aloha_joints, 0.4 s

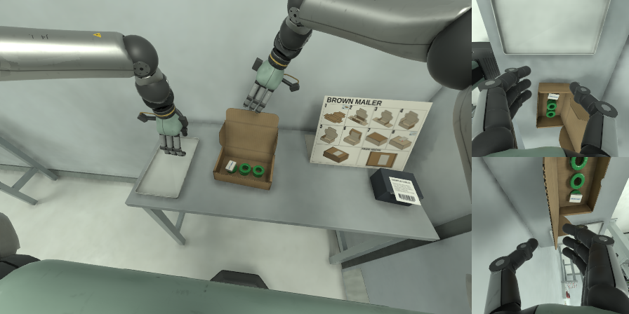R joints 112 9 -112 60 -62 37 -20, 680 10 293, 8 36 -93, -99 16 -2, 40, tips 0 -30 145, 23 28 147, 0 28 146, -23 28 147. L joints 119 45 -121 109 -70 9 -32, 545 256 198, 14 0 -99, 99 -7 14, 64, tips 0 42 145, 23 -40 147, 0 -40 146, -23 -40 146. Torso joints 743. Base. Camera 132 11 663, 62 7 -78, 12 -99 0
[2.073, 0.780, -2.112, 1.902, -1.220, 0.149, -0.561, 0.51, 0.000, 0.042, 0.145, 0.023, -0.040, 0.147, 0.000, -0.040, 0.146, -0.023, -0.040, 0.146, 1.961, 0.156, -1.952, 1.054, -1.078, 0.641, -0.342, 0.32, 0.000, -0.030, 0.145, 0.023, 0.028, 0.147, 0.000, 0.028, 0.146, -0.023, 0.028, 0.147, 0.743, 0.000, 0.000, 0.000]

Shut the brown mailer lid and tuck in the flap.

[2.073, 0.779, -2.112, 1.902, -1.221, 0.150, -0.561, 0.51, 0.000, 0.042, 0.145, 0.023, -0.040, 0.147, 0.000, -0.040, 0.146, -0.023, -0.040, 0.146, 1.948, 0.173, -1.942, 1.083, -1.066, 0.609, -0.333, 0.29, 0.000, -0.027, 0.145, 0.023, 0.025, 0.147, 0.000, 0.025, 0.146, -0.023, 0.024, 0.147, 0.743, 0.000, 0.000, 0.000]
